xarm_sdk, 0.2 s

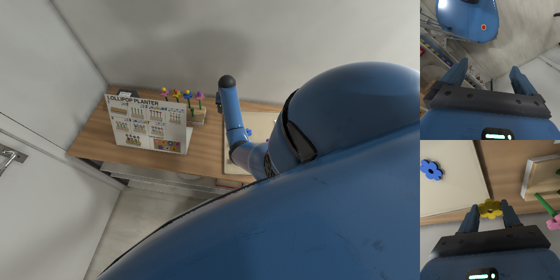R 550 -465 142, 17 -16 -97, 66 75 -1, 49. L 137 215 114, 0 0 -100, 0 100 0, 94. Base. Camera 84 -38 864, 41 -29 -87, -58 -82 0
right.set_servo_cartesian([549.5, -465.4, 141.9, -179.6, 13.4, 138.6])
right.set_gripper_position(447)
left.set_servo_cartesian([137.3, 215.0, 113.6, -180.0, -0.1, 179.9])
left.set_gripper_position(850)
base.move(0.0, 0.0, 0.0)

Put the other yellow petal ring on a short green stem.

right.set_servo_cartesian([582.1, -417.0, 172.9, -180.1, 13.3, 147.5])
right.set_gripper_position(358)
left.set_servo_cartesian([137.2, 214.8, 113.6, -179.9, -0.1, 179.9])
